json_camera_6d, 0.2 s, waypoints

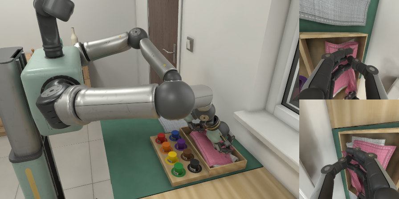R 329 200 980, 53 68 51, -80 59 5, 0, tips 0 -2 143, 23 1 144, 0 14 149, -23 -1 143. L 251 134 1140, 54 67 51, 80 -59 -6, 0, tips 0 4 142, 23 0 143, 0 -13 148, -23 0 143. Base. Camera 721, -2 -89 -46
{"right": {"position": [0.329, 0.200, 0.980], "rotation": [0.270, 0.437, -0.858, -0.804, 0.592, 0.048], "gripper": 0.000, "thumb": [0.000, -0.002, 0.143], "index": [0.023, 0.001, 0.144], "middle": [0.000, 0.014, 0.149], "ring": [-0.023, -0.001, 0.143]}, "left": {"position": [0.251, 0.134, 1.140], "rotation": [-0.264, -0.440, 0.858, 0.802, -0.595, -0.058], "gripper": 0.000, "thumb": [0.000, 0.004, 0.142], "index": [0.023, 0.000, 0.143], "middle": [0.000, -0.013, 0.148], "ring": [-0.023, 0.000, 0.143]}, "base": [0.000, 0.000, 0.000]}

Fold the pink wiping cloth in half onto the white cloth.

{"right": {"position": [0.346, 0.193, 0.982], "rotation": [0.268, 0.439, -0.857, -0.801, 0.596, 0.055], "gripper": 0.000, "thumb": [0.000, 0.008, 0.137], "index": [0.023, 0.001, 0.144], "middle": [0.000, -0.002, 0.143], "ring": [-0.023, -0.001, 0.143]}, "left": {"position": [0.260, 0.129, 1.140], "rotation": [-0.263, -0.442, 0.858, 0.811, -0.583, -0.052], "gripper": 0.000, "thumb": [0.000, -0.006, 0.137], "index": [0.023, -0.001, 0.143], "middle": [0.000, 0.000, 0.143], "ring": [-0.023, 0.001, 0.143]}, "base": [0.000, 0.000, 0.000]}
